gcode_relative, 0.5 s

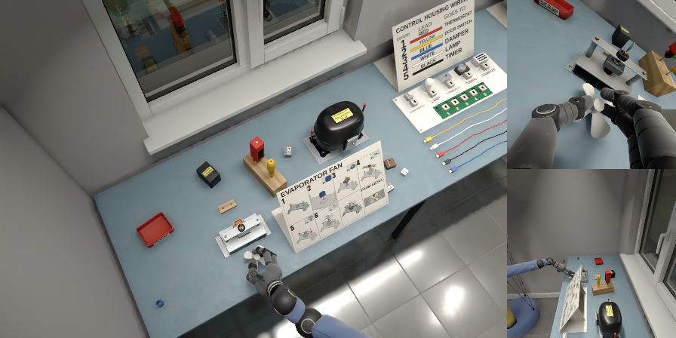R 352 -740 55, 41 -66 -63, -58 -72 38, 10, tips 0 -7 174, 15 24 178, -15 26 179. Base. Camera 272 -321 1642, 6 -44 -89, -100 -4 -4

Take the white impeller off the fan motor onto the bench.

G91 G1 X-0.9 Y3.1 Z-24.6 A0.1 B0.1 C0.2 S0.0
